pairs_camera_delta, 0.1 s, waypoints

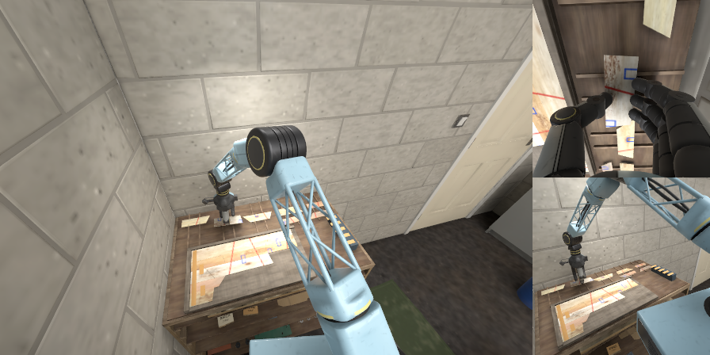R -206 212 1050, -1 79 61, -17 -61 78, 29, tips 0 -27 176, 30 25 178, 0 26 178, -30 26 178. Base. Camera 886, 0 -79 -61

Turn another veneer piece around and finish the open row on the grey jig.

position x=+96 y=+27 z=-51 rotation rx=-1.8 ry=+41.1 rz=+32.2 grip=-15 thumb thumb_x=+0 thumb_y=+5 thumb_z=-2 index index_x=+0 index_y=-3 index_z=-1 middle middle_x=+0 middle_y=-2 middle_z=+0 ring ring_x=+0 ring_y=-2 ring_z=+0 | base forward=+0 left=+0 turn_left=+0.0
